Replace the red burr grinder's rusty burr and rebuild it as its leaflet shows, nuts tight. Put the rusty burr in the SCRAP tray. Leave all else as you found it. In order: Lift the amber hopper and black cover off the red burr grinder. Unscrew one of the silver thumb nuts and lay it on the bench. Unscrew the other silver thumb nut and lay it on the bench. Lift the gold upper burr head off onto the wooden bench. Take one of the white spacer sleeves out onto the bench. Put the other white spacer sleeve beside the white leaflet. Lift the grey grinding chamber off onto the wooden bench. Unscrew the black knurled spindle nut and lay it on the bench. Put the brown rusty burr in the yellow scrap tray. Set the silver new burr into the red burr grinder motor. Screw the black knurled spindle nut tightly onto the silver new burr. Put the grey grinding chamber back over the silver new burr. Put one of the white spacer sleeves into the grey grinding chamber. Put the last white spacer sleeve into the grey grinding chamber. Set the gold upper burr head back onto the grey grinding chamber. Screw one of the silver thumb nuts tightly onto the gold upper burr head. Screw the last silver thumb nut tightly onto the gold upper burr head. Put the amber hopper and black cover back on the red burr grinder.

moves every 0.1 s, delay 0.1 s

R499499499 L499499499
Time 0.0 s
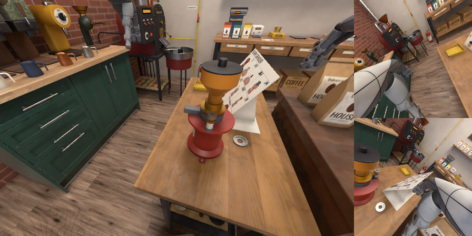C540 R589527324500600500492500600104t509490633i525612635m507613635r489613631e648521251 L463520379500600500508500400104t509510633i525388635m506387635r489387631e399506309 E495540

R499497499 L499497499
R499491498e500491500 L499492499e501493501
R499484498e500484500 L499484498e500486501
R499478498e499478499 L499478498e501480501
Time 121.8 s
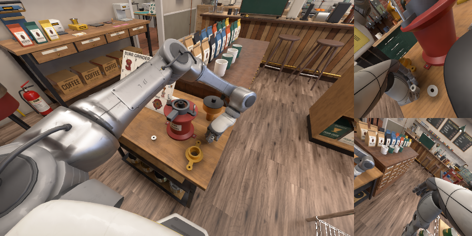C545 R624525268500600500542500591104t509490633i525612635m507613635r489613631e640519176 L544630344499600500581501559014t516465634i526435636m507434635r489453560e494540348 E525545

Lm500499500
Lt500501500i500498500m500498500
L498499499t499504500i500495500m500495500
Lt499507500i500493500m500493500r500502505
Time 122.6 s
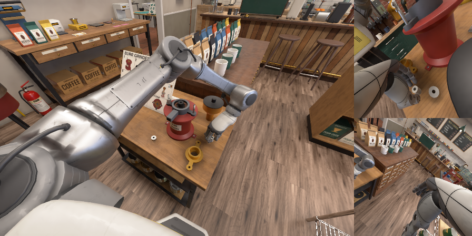C545 R624525268500600500542500591104t509490633i525612635m507613635r489613631e639519176 L544626344499600500581501559029t515472634i526427636m507426635r489457568e494538348 E525545

L498449499500496499500
L497443500500495500500r500500501
L495442502499494500500e489468497
L491442504499493500500
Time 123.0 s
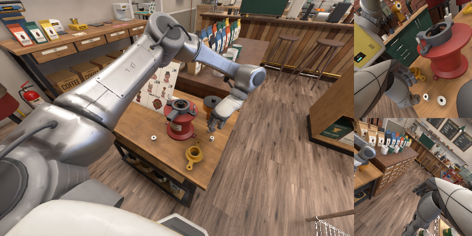C545 R624525268500600500542500591104t509490633i525612635m507613635r489613631e640519176 L543601345500600501576499565029t515472634i526427636m507426635r489457571e487521348 E525545

L483445507499493501500
L473450512499493501500
L463459518500493500500
L454469522500493500500
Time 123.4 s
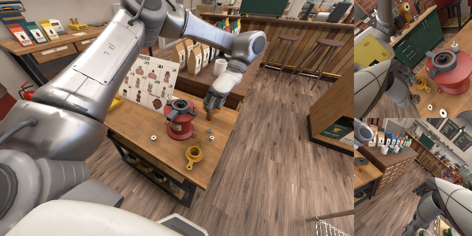C545 R624525268500600500542500591104t509490633i525612635m507613635r489613631e639519176 L534581349500600500570500572030t515472634i526427636m507426635r489457571e478511348 E525545

L450482524499493501500e458489503
L447491525499494501500
L446497526500495501500
L446501527500494501500
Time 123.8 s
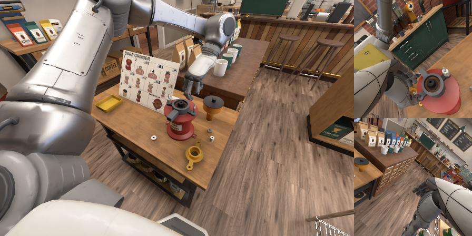C545 R625525268500600500542500591104t509490633i525612635m507613635r489613631e640519176 L510574361501600500562500579030t515472634i526427636m507426635r489457571e453506350 E525545

L449504525500494501500
L456506521500495501500e472503499
L469510514500497500500
L484514507501498500500
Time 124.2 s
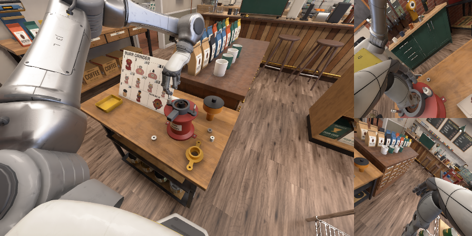C545 R625524268500600500542500591104t509490633i525612635m507613635r489613631e640519176 L493577370501600499556500583030t515472634i526427636m507426635r489457571e439507349 E525545

L494520502501498501500
L498524500
L499523499
L499519499
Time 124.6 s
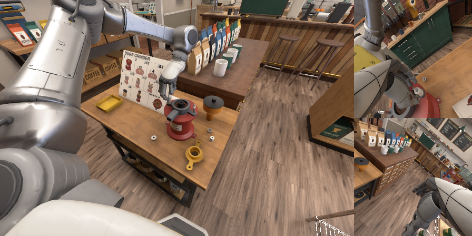C545 R625525268500600500542500591104t509490633i525612635m507613635r489613631e640519176 L491585371500600500554500584030t515472634i526427636m507426635r489457571e439511351 E525545

L499512499
hold
L499500499
hold
hold
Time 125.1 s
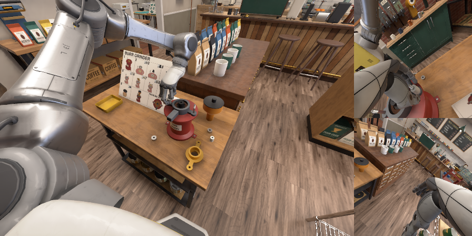C545 R625525268500600500542500591104t509490633i525612635m507613635r489613631e640519176 L491590371500600500554500584030t515472634i526427636m507426635r489457571e439513352 E525545

Lt501496500i500505500m500503500
Lt501493500i500508500m500507500
Lt502490500m500510500
Lt501496500i500507499m500505500
Lt501496500i500505500m500505500
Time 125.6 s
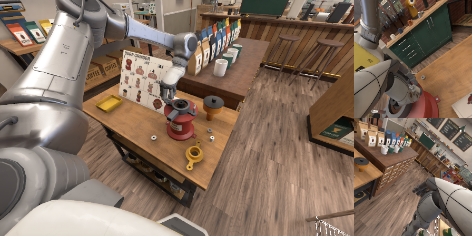C545 R625525268500600500542500591104t509490633i525612635m507613635r489613631e640519176 L491590371500600500554500584015t516465634i526434636m507434636r489457571e439513352 E525545

Lt500496499i499503499m500502499
Lt501490497i499504498m499505498r500499497
Lt501488496i499505498m499505497r500500497
L499496500t501487496i499507498m500506497r500500497
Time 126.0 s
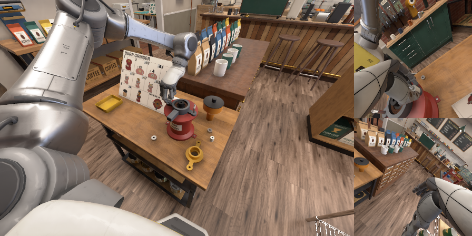C545 R625525268500600500542500591104t509490633i525612635m507613635r489613631e640519176 L491590371500600500554500584012t516464634i526436635m506435635r489456569e439513352 E525545

L499490499t501488496r500500497
L498483499t501489497m500507498r500500497
L498478499t501489497r500500497
L499476499t501489497r500499497
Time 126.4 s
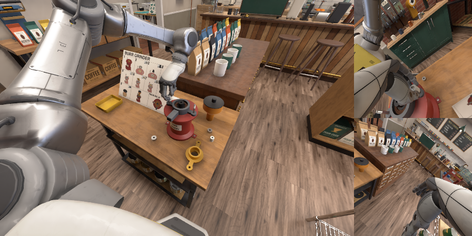C545 R625525268500600500542500591104t509490633i525612635m507613635r489613631e640519176 L491583371500600500554500584011t516463634i526436635m507435636r489456565e438511351 E525545

L499475499500501500500t501488496r500499497
L497479501500504500500t501488496r500499497e503490496
L492486503499507500500t501488496e503492497
L482493507500515500500t501489497r500499498
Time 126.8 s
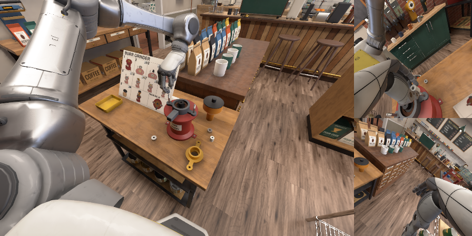C545 R625525268500600500542500591104t509490633i525612635m507613635r489613631e640519176 L490575372500600500559500581011t516463634i526436635m507435636r489455561e438506349 E525545

L470496513500527500500t501489497
L458498518500536500500t501488496m500507497r500499499e487485490
L450499522501543500500t501486496i498507498e478481486
L448506523501547501500t501484495i498508498m499508496r500499500e468489486
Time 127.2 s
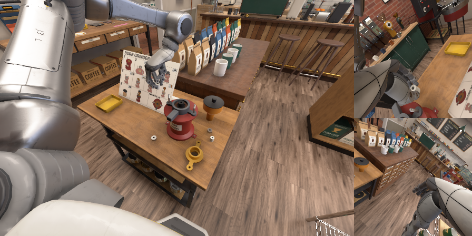C545 R625525268500600500542500591104t509490633i525612635m507613635r489613631e640519176 L476574378501600499587499550011t516464634i526437635m507436636r489454560e433503346 E525545

L450518523501549501500t501483495i498508497e462499487
L459533519501545501500t501484495e462509490
L470546513501538501500t501484495m500508496e469518496
L482554508501531501500t501484494e481521502
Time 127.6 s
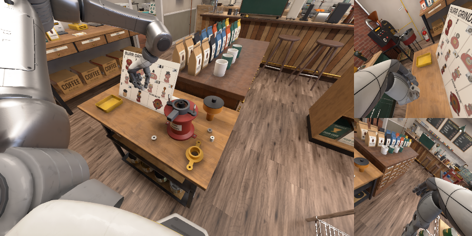C545 R625524268500600500542500591104t509490633i525612635m507613635r489613631e640519176 L456588388500600499597499477010t516463634i526437635m506436635r489453560e414504341 E525545

L492557503501524500500t501484494e492520506
L497558500502519499500t500484494e501521510
L499559499502517499500t500485495
L499555498501516500500t500485495
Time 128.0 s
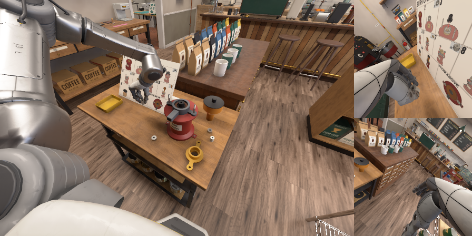C545 R625525268500600500542500591104t509490633i525612635m507613635r489613631e640519176 L454610389500600500587500451010t516463634i526437635m506436635r489453560e412511343 E525545

L499547498500513500500t500484495
L500535499501508499500t500484495
L500522498501504499500t500484495
L500511498t500484495
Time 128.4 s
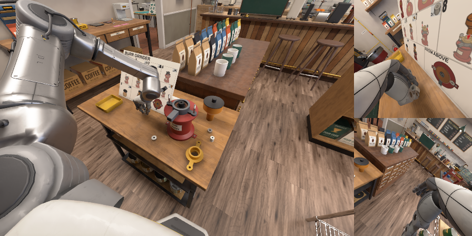C545 R625525268500600500542500591104t509490633i525612635m507613635r489613631e640519176 L454629389500600500578500437010t516463634i526437635m506436635r489453560e415521348 E525545

L499504499t500484495
Lt500484495
Lt499484495
Lt499484495
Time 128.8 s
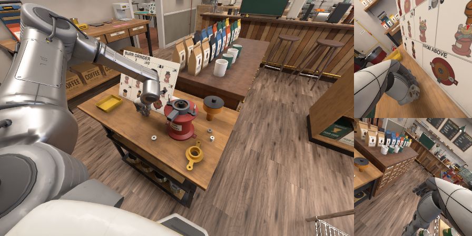C545 R625525268500600500542500591104t509490633i525612635m507613635r489613631e640519176 L454630389500600500577500437010t516463634i526437635m506436635r489453560e415521348 E525545

Lt499484495
L500500499t499484495
Lt499484495
Lt499484495
L500500500t499484495
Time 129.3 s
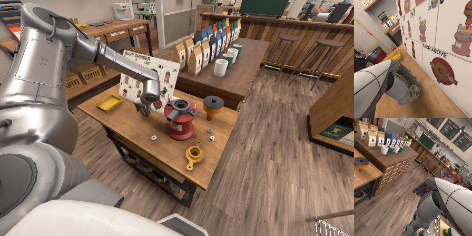C545 R625525268500600500542500591104t509490633i525612635m507613635r489613631e640519176 L454630389500600500578500437010t516463634i526437635m506436635r489453560e415521348 E525545

Lt499484495
L500500499t499484495
Lt499488496i499506498m500506498
L500500499500499500500t500496499i500502499m500502499
Lt500501500i500499500m500499500
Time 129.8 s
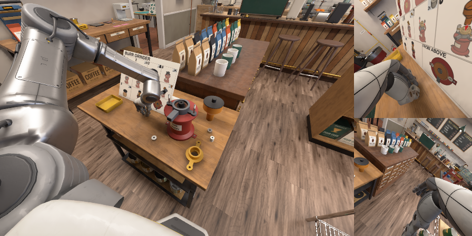C545 R625525268500600500542500591104t509490633i525612635m507613635r489613631e640519176 L454630389500600500578500437011t516463634i526437635m506436635r489453560e416521348 E525545

hold
Lt500501500i499499500m500499500
L499499500
Lt500503500i500497500m500497500
Lt499507500i500492500m500493500r500501503
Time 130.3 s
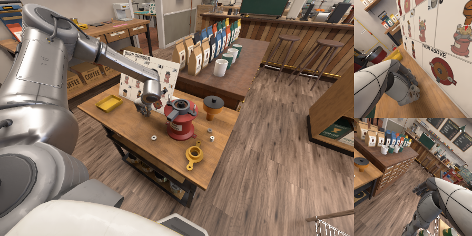C545 R625525268500600500542500591104t509490633i525612635m507613635r489613631e640519176 L454630389500600500578500438015t516465634i525434635m506434635r489453560e416521348 E525545

L499498499t498510500i500489500m500489500r500503506
L499490499t498510500i500489500m501489500r500503507
L499480499t498510500i500490500m501489500r500502507
L499464499500498500500t498510500i500490500m500490500e492481490
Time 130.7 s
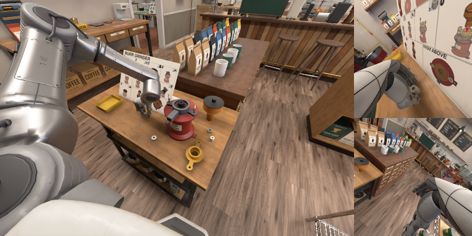C545 R625525268500600500542500591104t509490633i525612635m507613635r489613631e640519176 L454627389500600500578500438038t514476634i526422635m507421635r489456567e414519347 E525545

L500449499500496500500t498511500i500490500m500490500r500500503e490475486
L501440499500494500500t498511499i500489500m500490500e489474484
L502437498500493500500t498511499i500489500m500489500e491476485
L506437496499491500500t498511500i500489500m500489500e498477488
